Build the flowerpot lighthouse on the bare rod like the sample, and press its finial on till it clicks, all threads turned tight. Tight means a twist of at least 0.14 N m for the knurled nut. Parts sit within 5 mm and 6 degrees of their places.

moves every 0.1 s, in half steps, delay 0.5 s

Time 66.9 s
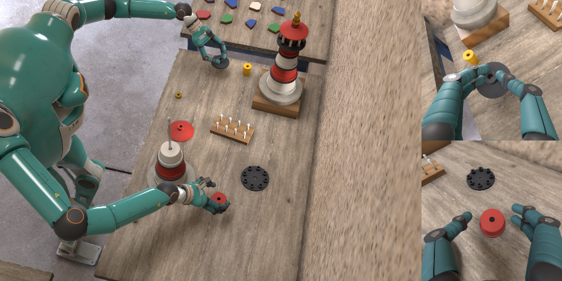C554 R523854453568564536545501411069t500456645i512543647m488542647e425790393 L524847602564566460431526432013t500515645i512489645m488482647e412812632

L477428427498518502500t500495498m500509497
L477430425500516502500t500496499i500498501m500508498
L475432424500516500500t500498499i500497501m500507498
L476434422500516500500i500496501m500506498e538480493
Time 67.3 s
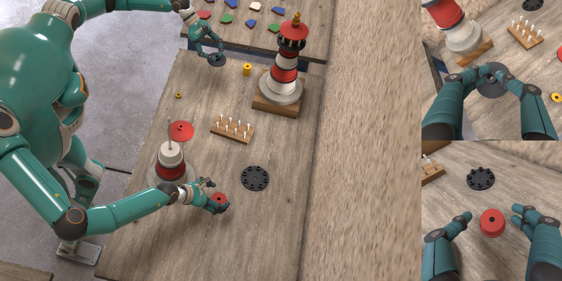C554 R523854453568564536545501411069t500456645i512543647m488542647e425790393 L519829588559566454424526441011t500515645i512490645m488482647e414805635

L476436422500516500500t500499499m500505498
L476436420498516500500
L474438420498516500500t500496499i500501500m500507498
L474440418500516500500t500492497i500503498m500509497
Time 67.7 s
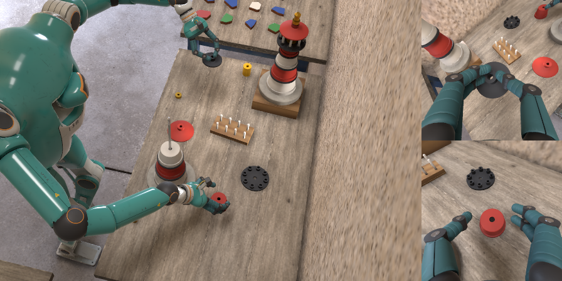C554 R523854453568564535545501411069t500456645i512543647m488542647e425790393 L514813571553566446417526450012t500516645i512490645m488482647e421799636

L472442418500518500500t500491497i500504498
L473444416500518500500
L473446414500516500500m500510497e565482455
L473446412498516500500
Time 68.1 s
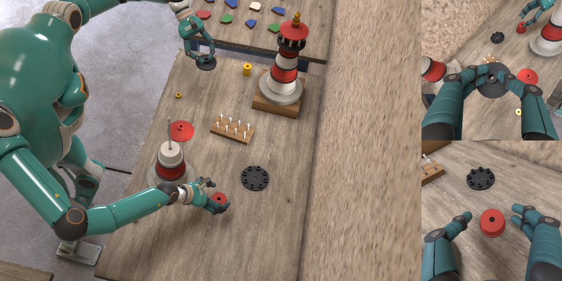C554 R524853453568564535545501411069t500456645i512543647m488542647e425790393 L509799553546566440412526460015t500517645i512487646m488483647e431793633

L471448411498516500500
L471452411500516502500
L472454409500516500500t500494498
L472458409500516500500i500499501m500509497
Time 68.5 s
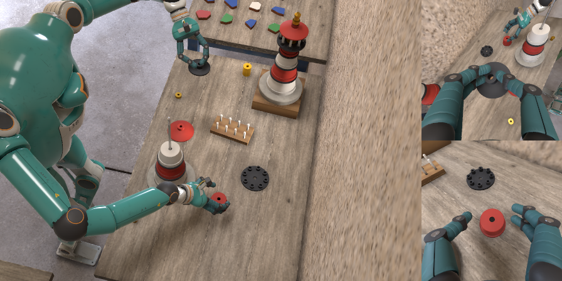C554 R523853453568564535545501411069t500456645i512543647m488542647e425790393 L502787535538566435408526472011t500515645i512491644m488483647e444787625

L470462407498516500500t500495499
L471466405498516500500
L469470403500516500500
L471476405500516500500t500496498i500499500m500508497
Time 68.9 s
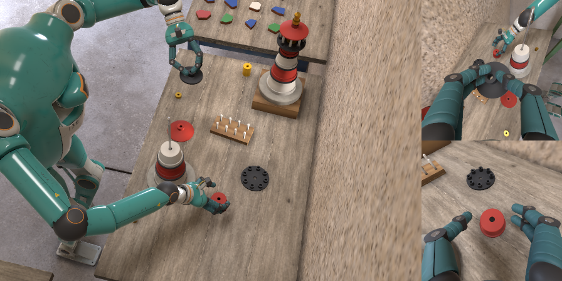C554 R523854453568564535545501411069t500456645i512543647m488542647e425790393 L496776515530566431405526483011t500515645i512491644m488482647e458782612

L470488407500516500500t500498499i500498501m500507498
L471500413498514500500t500499499i500497501m500506498
L479516435498508500500e512512445
L489526461500504500500t500496499i500499500m500506498
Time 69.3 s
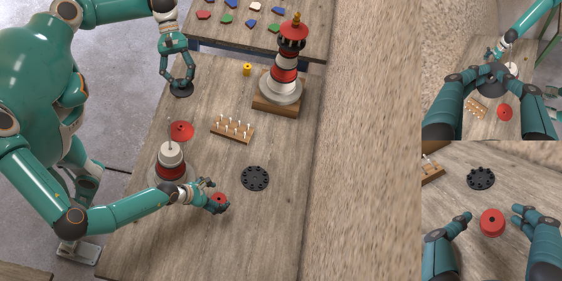C554 R523854453568564535545501411069t500456645i512543647m488542647e425790393 L489769494521566428404526495012t500515645i512490645m488482647e469776594

L495520483t500494498i500502499m500507497
L499506496498500500500t500492497i500503499m500509497
Li500503499
L500500502
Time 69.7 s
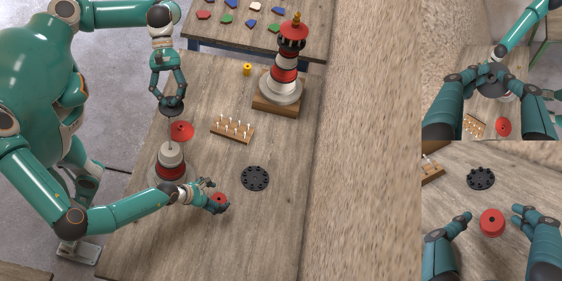C554 R523854453568564536545501411069t500456645i512543647m488542647e425790393 L483768476514566426404526505015t500517645i512488646m488483647e474775579

hold
L499504504500500498500
L499508504499500496500
L499512504499500496500
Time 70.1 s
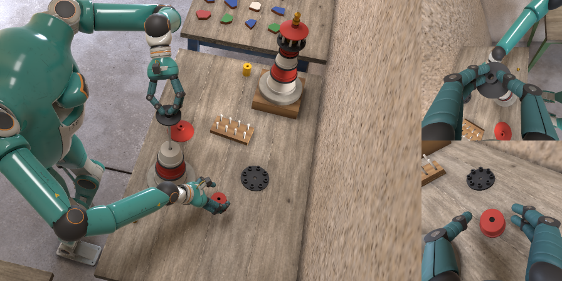C554 R523853453568564535545501411069t500456645i512543647m488542647e425790393 L482771473514566426404526505012t500516645i512490645m488483647e474777577

L500514502
L500520500
L500528498
L500538500
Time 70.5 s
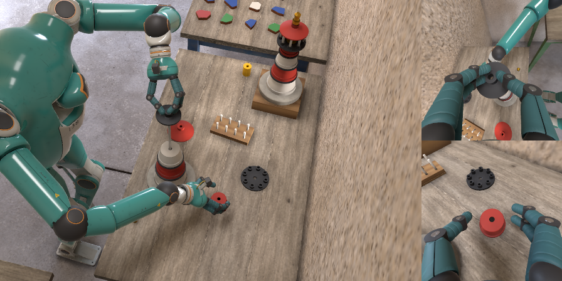C554 R523853453568564536545501411069t500456645i512543647m488542647e425790393 L482772474515565426404527505012t500516645i512490645m488483647e474778578

L500546500
L500564500
L500580500
L500586500
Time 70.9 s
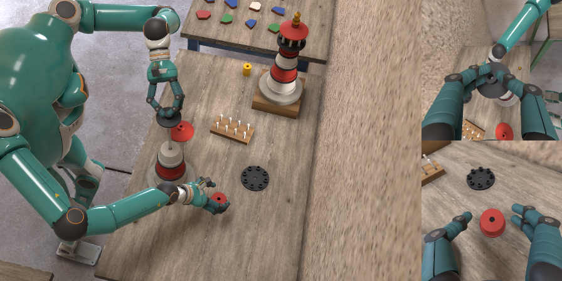C554 R523854453568564536545501411069t500456645i512543647m488542647e425790393 L482776474516565426404528505012t500516645i512490645m488483647e473781580

L500586502
L500588502
L500584500e474552511
L500560500e479540506
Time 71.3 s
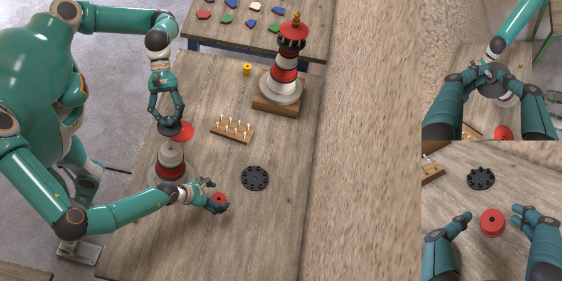C554 R523854453568564536545501411069t500456645i512543647m488542647e425790393 L482790474515565426404528505012t500516645i512490645m488483647e471789583

L500534502
L500518502
L500510500
hold
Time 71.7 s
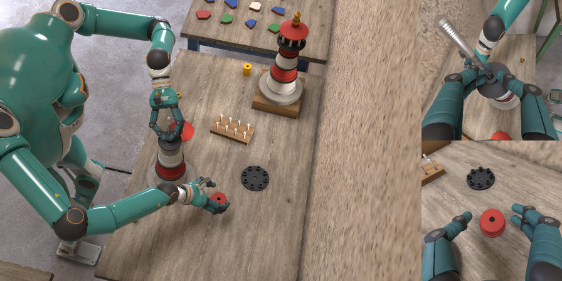C554 R524853453568564536545501411069t500456645i512543647m488542647e425790393 L482809474515565426404528505012t500516645i512490645m488483647e465801586

hold
hold
R500522500t500509500i500492500m500492500 L500500500t500497499m500505498
R498542500t500512500i500488500m500488500 L500502500t500501500i500501500m500501500
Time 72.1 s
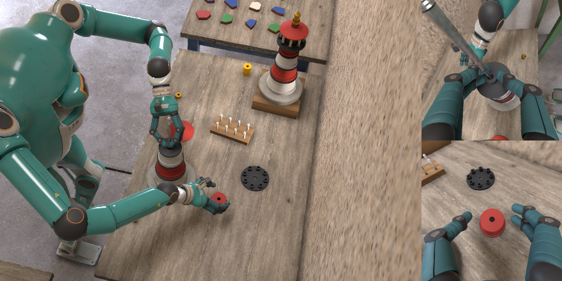C554 R523854453568564536545501411069t500456645i512543647m488542647e425790393 L482814474516565426404529505012t500516645i512490645m488483647e464804587

R498544502t500512500i500488500m500488500 Lt500502500i500498500m500498500
R500530500t500512500i500488500m500488500 L500500502t500503500i500497500m500497500
R500518500t500503500i500498500m500498500 L499494508t500504500i500495500m500496500
R500514500t500507498i500497499m500494499 L497484516t500507500i500490500m500494499
R500514500t500513497i500494498m500491498 L495472528i500489501m500496500
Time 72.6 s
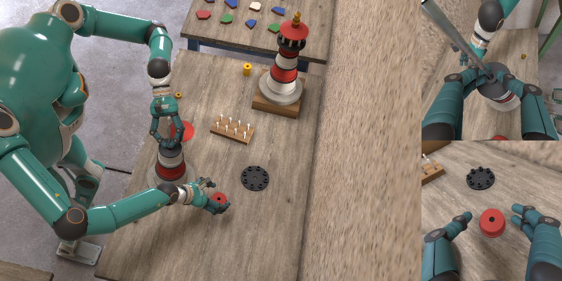C554 R523857453568564535545501411062t500460645i512540647m488539647e425793394 L482814474516565426404528505013t500516645i512490645m488483647e463804587

Ri500492498m500490498 L492462541i500491501m500498500
Rt500515497i500491498m500488498 L489454551
L494452556502498500500i500499501
L521460553504488503500i500501500
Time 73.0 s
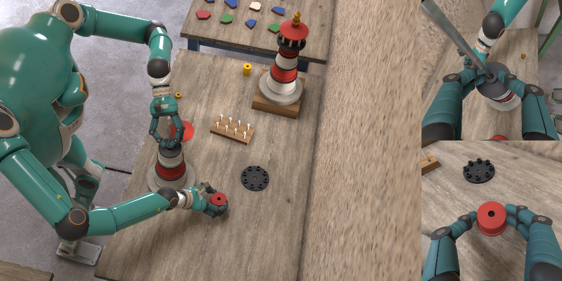C554 R523861453569563536545501411049t500466646i512531647m488533647e424796396 L482813475516565426404528505020t500519645i512485646m488479647e463803588

R500506500 L551474546505478507500
R500498500e504488499 L570492537504470509500
R500486500e505480495 L579504533504466509500i500501500
R500464500e502474488 L579512533504464509500
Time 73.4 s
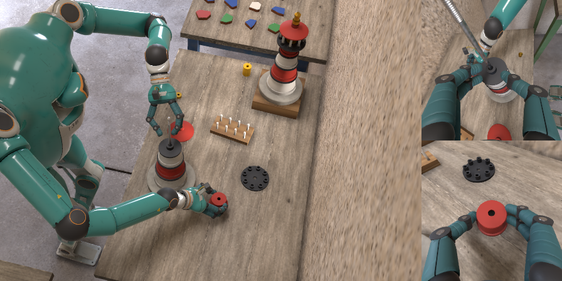C554 R523862453569563536545501411048t500467645i512531646m488533646e425796396 L480805485516565426404528504032t500524645i512475647m488476647e462797597

R500444500e499466484 L574516538504464511500
R498430500500496500500e501450482 L569522543504464511500
R498420502500490500500 L568524549504464511500
R495410503500484500500 L563526554504464511500
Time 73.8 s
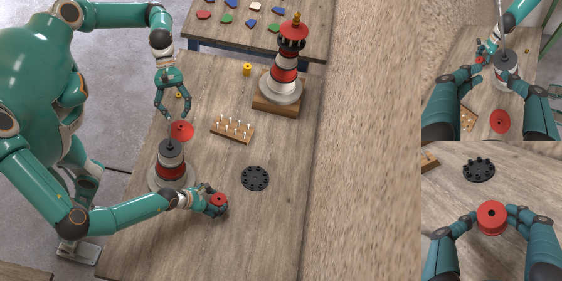C554 R523862453568564535545501411048t500467645i512531646m488533647e425794395 L491801494525568432404524488031t500524645i512476647m488476647e462793601

R491402504500482500500 L558526559502464511500
R487396506500482500500 L551526564500466510500
R482398509500480502500 L547524567500466510500
R480400511500480502500 L542524571500464510500
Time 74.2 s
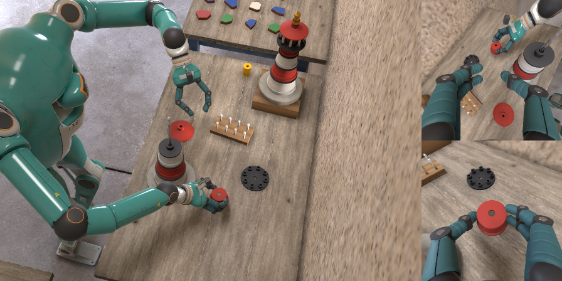C554 R523849453568564537547501412048t500467645i512531646m488533647e425784391 L508805503536573442408516463031t500524645i512476647m488476647e462792602

R477398512502480500500 L542524573500464510500
R475400514502480500500 L539524574498464510500e485506518
R473402515500480500500 L538520572498466510500
R470402517500480500500e487462494 L532518559499474508500
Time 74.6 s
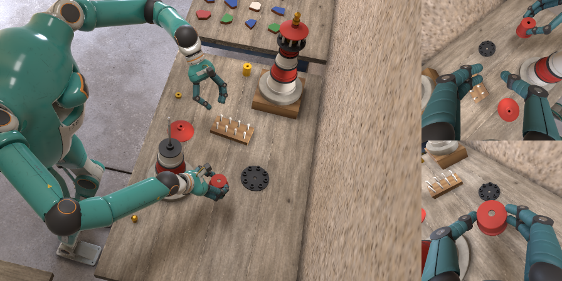C554 R521827454563564545558501419048t500467645i512531646m488533647e424768388 L520810517543577453420509441031t500524645i512476647m488476647e460791606

R467404516500482500500 L529514544499482506500
R464406520500482500500 L516508523
R462406521500480500500 L507500507
R455412522500480500500
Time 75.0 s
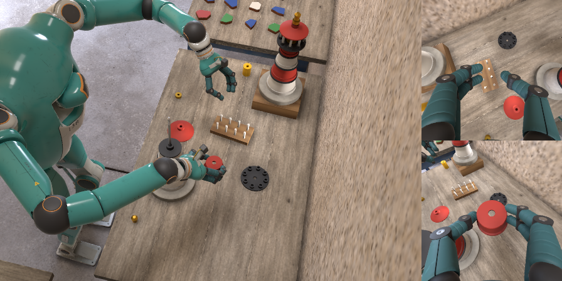C554 R515806457555564554570501428048t500467645i512531646m488533647e420760385 L529816533548580465438503422031t500524645i512476647m488476647e457792610

R451414526500482500500
R444420530502480502500e489466502
R437432535502480502500
R430460536500482500500
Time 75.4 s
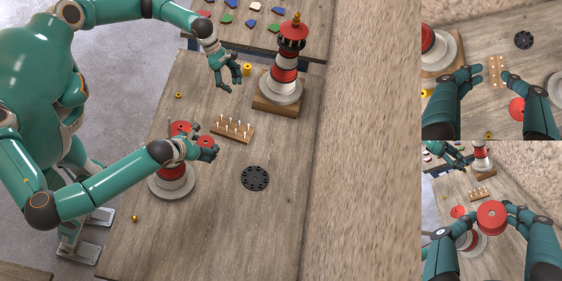C554 R507784461547564561579500439048t500467645i512531646m488533647e417752384 L534818541549582470447500415031t500524645i512476647m488476647e456792611

R433494535500484500500
R453520526500488500500
R477534512500492500500
R493526505
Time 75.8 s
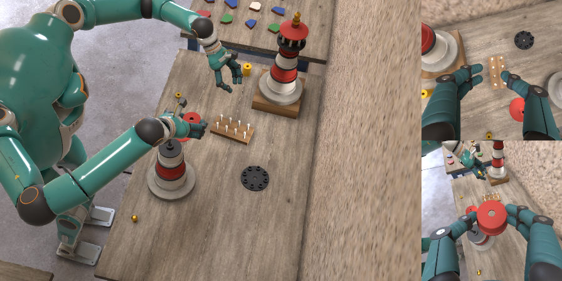C554 R495766467537564568587501451048t500467645i512531646m488533647e415746384 L535818541549582470447500415031t500524645i512476647m488476647e456791611

hold
R500500500
hold
Lt500505501i500496500m500496500
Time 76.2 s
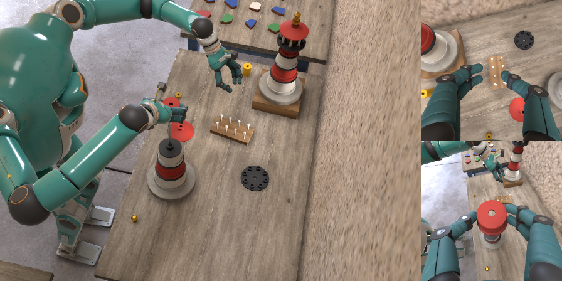C554 R483766474530564571592500461048t500467645i512531646m488533647e412747382 L534818541549582470447500415031t500524645i512476647m488476647e456792611

R498502500500500502500 Lt500510501i500491500m500491500
R498506500497500504500 Li500491500
R498508500 Lt500506500
R500510500
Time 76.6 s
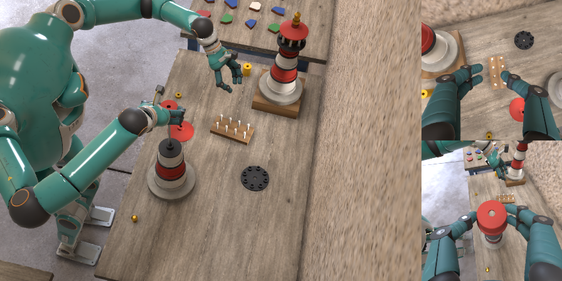C554 R483768474529564571592501461048t500467645i512531646m488533647e412747382 L534818541549582470447500415031t500524645i512476647m488476647e456792611

R500520500
R500530500
R500538500
R500544500e497510495
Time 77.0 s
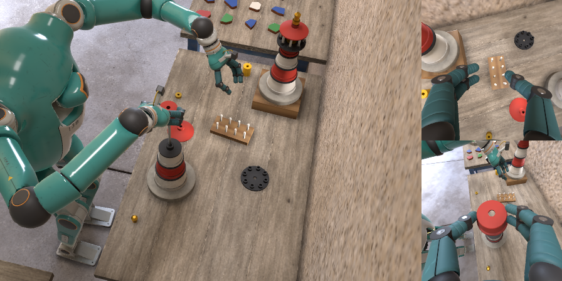C554 R482769474528565571592502462048t500467645i512531646m488533647e412747382 L534818541549582470447500415048t500533646i512468647m488468647e456792611

R500560500
R500574500
R500584500
R500582500
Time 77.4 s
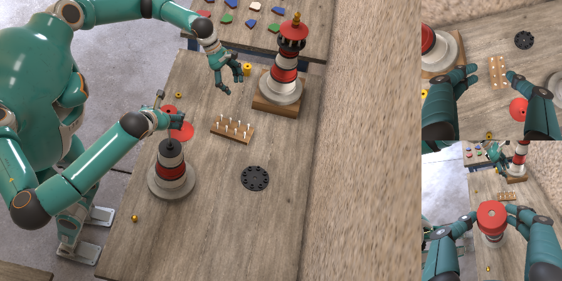C554 R482777474528565571592502461048t500467645i512531646m488533647e412750381 L534818541549582470447500415050t500534646i512467647m488467647e456792611

R500582500
R498580500e502528498
R498558500
R500532500
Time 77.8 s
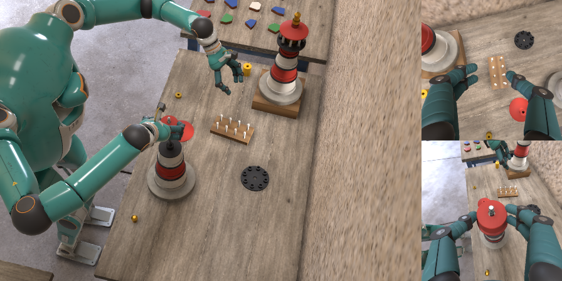C554 R482791474528565571592502461048t500467645i512531646m488533647e412756380 L534818541549582470447500415050t500534646i512467647m488467647e456792611

R500516500
R500510498
hold
hold
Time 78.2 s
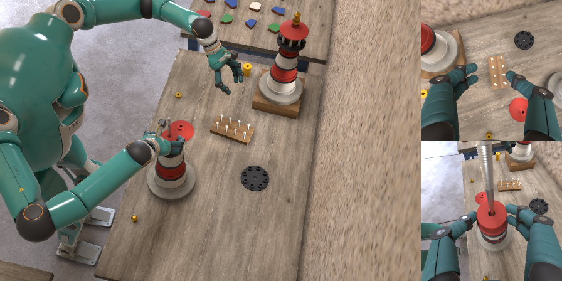C554 R482807474528565571592502461048t500467645i512531646m488533647e413762380 L534818541549582470447500415050t500534646i512467647m488467647e456792611

R500502500t500511498i500493499m500491499
R500504500t500504500i500498500m500497500
Rt500499500i500501500m500501500
R500502498t500498500i500502500m500502500
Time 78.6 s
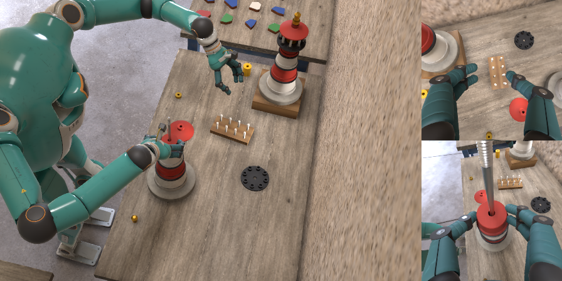C554 R482809474529565570592501461048t500467645i512531646m488533647e413763380 L534818541549582470447500415050t500534646i512467647m488467647e456792611

R497496493t500497500i500503500m500503500 L500500500
R494486487t500496500i500504500m500504500
R489472474m500503500
R484462463i500504500
R480454452
R479454445498500502500
R496478444487500506500
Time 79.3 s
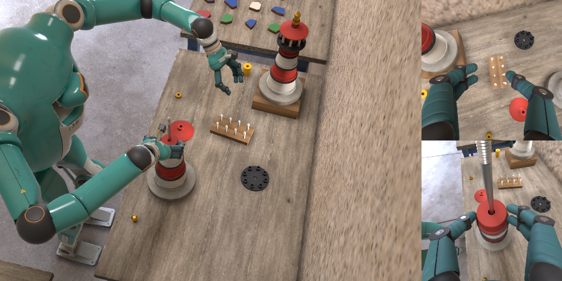C554 R482808472529565570592502461054t500463646i512534647m488536647e412763379 L534818541549582470447500415050t500534646i512467647m488467647e456792611

R518508446476500510500
R538538460471500513500
R547558474469500513500
R550568483465498514500e572500542
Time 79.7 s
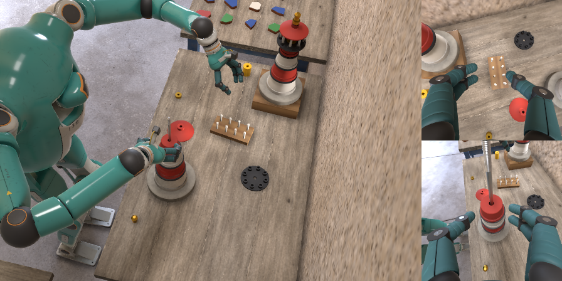C554 R478799462529566570592502461059t500461646i512538647m488538647e403759374 L534818541549582470447500415050t500534646i512467647m488467647e456792611

R551568487465500514500
R550568491465500512500
R548570491465500512500
R550570491465500514500
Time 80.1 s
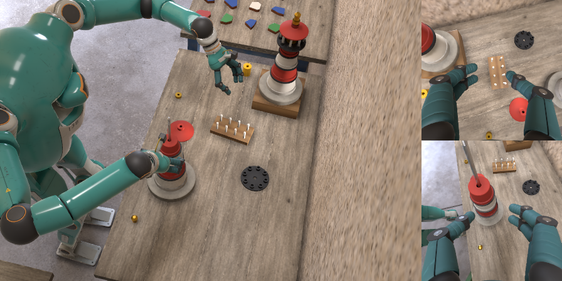C554 R484806453522580556592502461059t500461646i512538647m488538647e409758378 L534818541549582470447500415050t500534646i512467647m488467647e456792611

R550570491467500514500
R548570491467500512500
R547568490467500512500e560520586
R540556491474500509500
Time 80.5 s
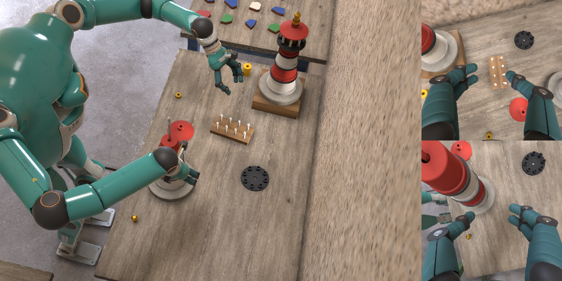C554 R495822450513594533592501462059t500461646i512538647m488538647e425759390 L534818541549582470447500415050t500534646i512467647m488467647e456792611

R532542492481500505500
R516524493
R505508497
hold
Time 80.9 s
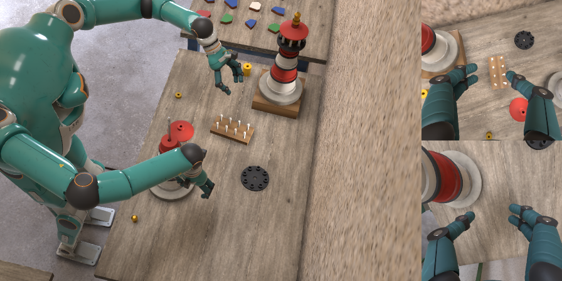C554 R505837447502600509592502462059t500461646i512538647m488538647e439764407 L534818541549582470447500415050t500534646i512467647m488467647e456792611

hold
B501500501
B506499510
B515497526
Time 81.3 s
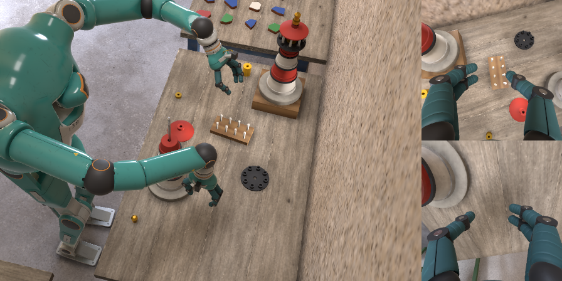C554 R510843446500600501592501462059t500461646i512538647m488538647e443767415 L534818541549582470447500415050t500534646i512467647m488467647e456792611

B525496543
R506504499500500502500 B532495556
B536495562
R500500502 B537495563
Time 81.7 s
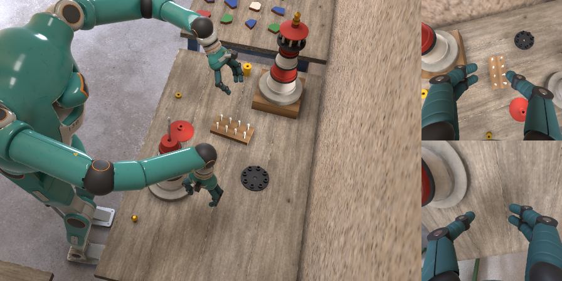C554 R511843447500600501593500462059t500461646i512538647m488538647e445767415 L534818543549582470448500415050t500534646i512467647m488467647e456792612

B533495557
B527496547
B517498530
B507499513
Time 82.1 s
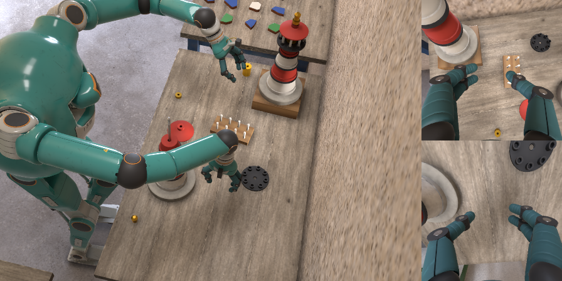C554 R531843465499600501597501477059t500461646i512538647m488538647e471768424 L540818563553582478462500408050t500534646i512467647m488467647e451792619

hold
hold
hold
hold
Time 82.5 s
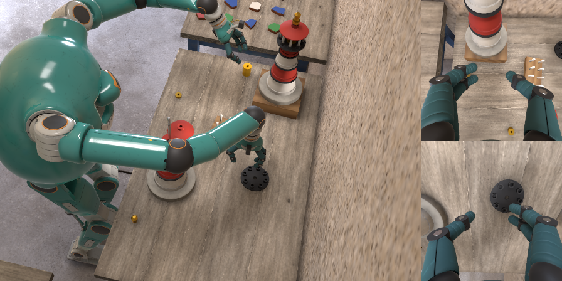C554 R548843484499600500600501491059t500461646i512538647m488538647e494768435 L542818582555582486475500403050t500534646i512467647m488467647e446792625

hold
hold
hold
R504512487500498500500t500509500i500492500m500491500 L508518514
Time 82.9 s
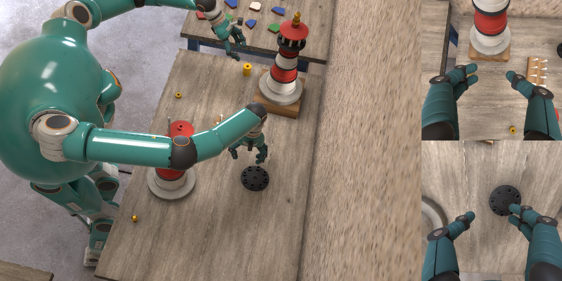C554 R547843485500600501600501492059t500461646i512538647m488538647e494767435 L541818583556582486475500403050t500534646i512467647m488467647e446792625

R511524474500494500500t500512500i500488500m500488500 L517540531
R518534459500490500500t500512500i500488500m500488500 L526556549
R521538449500488500500t500513500i500488500m500487500 L532562561
R521548453500488500500t500503499i500498499m500498499 L533570565500498500500
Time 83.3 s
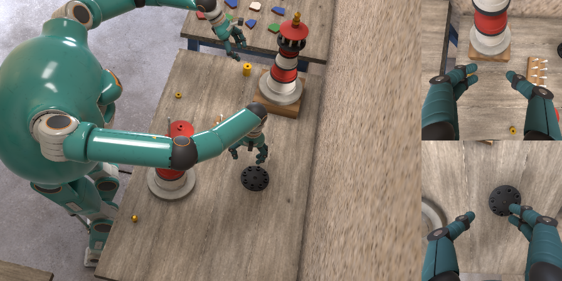C554 R547843485499600501600501492059t500461646i512538647m488538647e494768435 L541818583556582486475500403050t500534646i512467647m488467647e446792625

R517552464500488500500t500509497i500493498m500493498 L533576563
R510546479500490498500t500504500i500495500m500495500 L529580554500498498500
R504536491500494498500i500497501m500496501 L521580540
R501520496i500497501m500497501 L512570525
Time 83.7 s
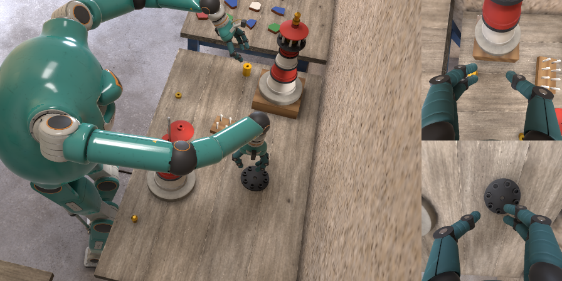C554 R551850476499600501600501498034t500474646i512526647m488525647e493772432 L547829593555582486475500403050t500534646i512467647m488467647e444795625

R500508500500498500500t500505499i500497499m500496499 L504554511
R500500500t500499500i500498500m500499500 L502530502
Rt500499500
hold
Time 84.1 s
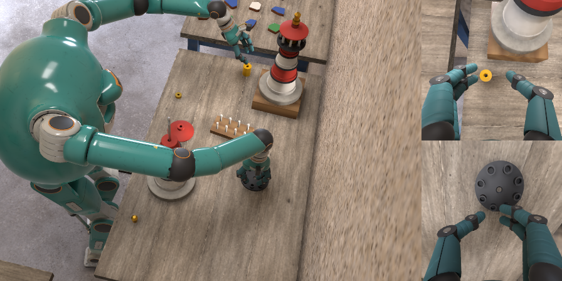C554 R553859471500600501600500505022t500481645i512520646m488520646e493779432 L553846604556582487476500403050t500534646i512467647m488467647e446800622

hold
R500516502t500504500i500496500m500496500
R500530502i500495500m500495500
R500532502t500505500i500495500m500495500 L500500502
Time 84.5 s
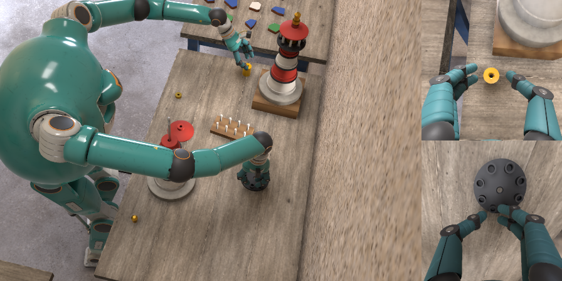C554 R553860471500600501600500506020t500481645i512519646m488518647e493779433 L553854605556582487477500403050t500534646i512467647m488467647e446803620

R502520500500502500500t500505500i500495500m500494500
R500510500t500504500i500495500m500494500
R498506500t500505500i500495500m500495500
Rt500499500i500495500m500497500
Rt500502499i500498499m500498499
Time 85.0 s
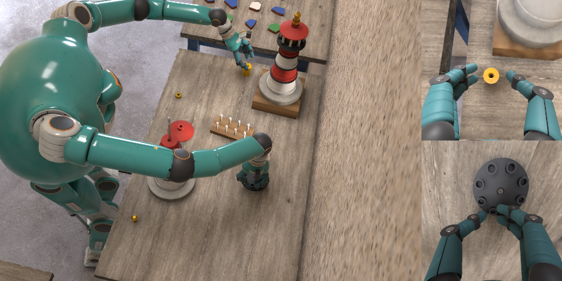C554 R553864471500600501600500506014t500484645i512515647m488515647e492782434 L553854605556582487477501403050t500534646i512467647m488467647e446803620

Rt500506497i500496498m500495498
Rt500511496i500494497m500492497
Rt500512495i500492497m500491497
hold
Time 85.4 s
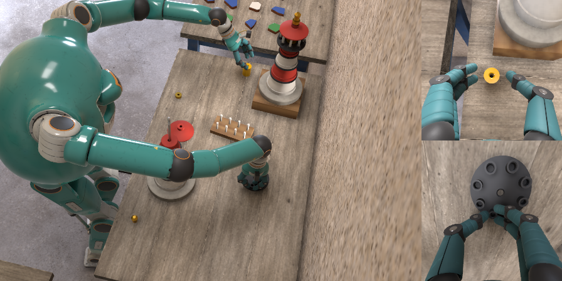C554 R553866471500600501600500505006t500487646i512511647m488511647e492783435 L553853606556582487477501403050t500534646i512467647m488467647e446803620

hold
R498504500m500492497
R498496500
R498484500
R500462500e504470491
R502444500500498500500e504460487
R499430504500492500500e503456482
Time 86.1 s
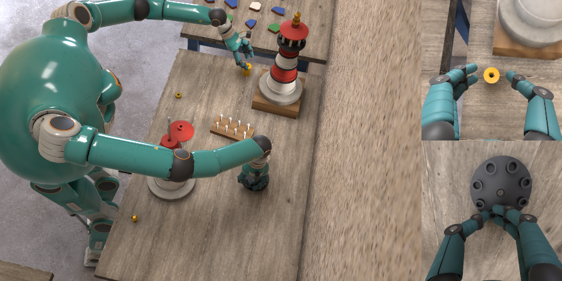C554 R553866471500600501600500505004t500488645i512509646m488509646e492783435 L553854606556582487477500403050t500534646i512467647m488467647e446803620

R492424511500486502500e501454482
R488408520500478500500e501444486
R480404529500474500500e499444492
R474402540500470500500e498444498
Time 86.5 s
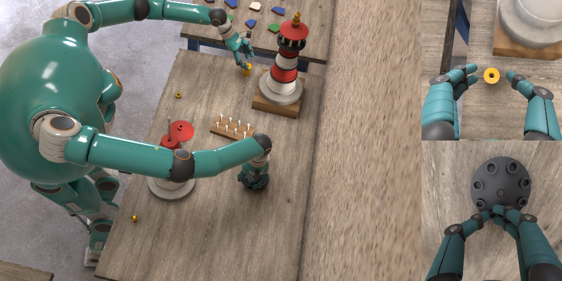C554 R553860471500600501600500506004t500488645i512510647m488509646e493777433 L553853606556582487477501403050t500534646i512467647m488467647e446803620

R467406545500470502500e498448502
R463412548500470502500e497452504
R459412547500470500500e497452506
R453414546500470502500e493454505
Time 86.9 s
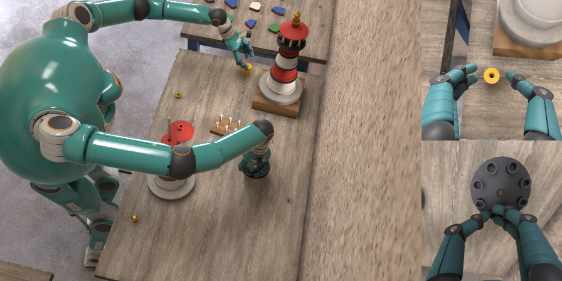C554 R551842475500600501598500518004t500488645i512510647m488509646e493766429 L553853606556582487477501403050t500534646i512467647m488467647e446803620

R447414543500472502500e493452507
R442418540500470500500e491454503
R439418534502470500500e488454498
R435418523500470502500
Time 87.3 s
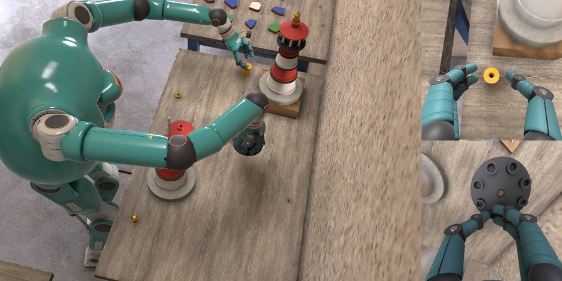C554 R544822484500600501592500540004t500488645i512510647m488509646e492755430 L553854606556582487477500403050t500534646i512467647m488467647e446803620

R430418514500470502500
R427422501500470502500
R427424487500472500500
R426430472500472500500
